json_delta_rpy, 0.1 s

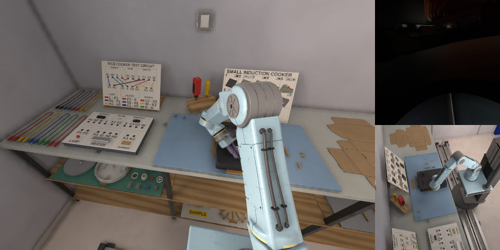R 437 49 79, -55 -67 -49, 77 -63 -1, 8. Base. Camera 22 198 599, 74 12 -67, 16 -99 0

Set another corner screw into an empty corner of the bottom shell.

{"arm": {"position": {"x": -0.9, "y": 0.9, "z": 4.7}, "rotation": {"roll": 1.1, "pitch": -0.8, "yaw": -0.4}, "grip": 0.00}}
